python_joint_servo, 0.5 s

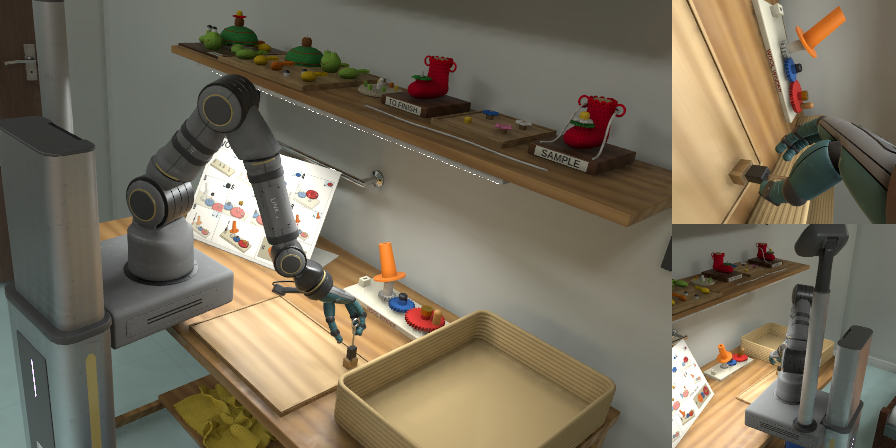R joints 73 27 10 136 -31 -29 -37, 281 -336 80, -5 -50 -87, 99 -10 0, 36, tips 13 15 104, 20 64 106, 5 63 105. Torso joints 577. Base. Camera -587 -1003 811, 70 59 -41, 67 -73 10
arm.servo_j([1.272, 0.477, 0.173, 2.370, -0.536, -0.505, -0.646])
arm.gripper.move(0.036)
arm.move_thumb(0.013, 0.015, 0.104)
arm.move_index(0.020, 0.064, 0.106)
arm.move_middle(0.005, 0.063, 0.105)
torso.move(0.577)
base.move(0.000, 0.000, 0.000)

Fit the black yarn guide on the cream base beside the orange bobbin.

arm.servo_j([1.268, 0.607, 0.141, 2.286, -0.542, -0.549, -0.678])
arm.gripper.move(0.027)
arm.move_thumb(0.013, 0.020, 0.104)
arm.move_index(0.020, 0.061, 0.105)
arm.move_middle(0.005, 0.061, 0.105)
